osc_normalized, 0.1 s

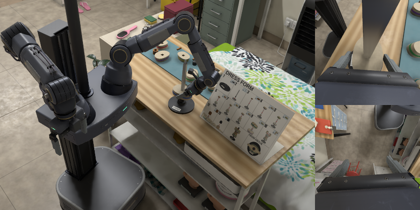R 323 -399 433, 0 0 -100, 0 100 0, 110. L 320 392 98, -68 -1 -74, -1 100 0, 94. Base. Camera 980 -887 1320, -40 62 -68, 83 56 3

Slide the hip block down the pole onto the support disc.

[0.000, 0.000, 0.000, 0.000, 0.000, 0.000, -1.00, 0.003, 0.006, 0.001, 0.000, 0.000, 0.000, -0.72, 0.000, 0.000, 0.000]
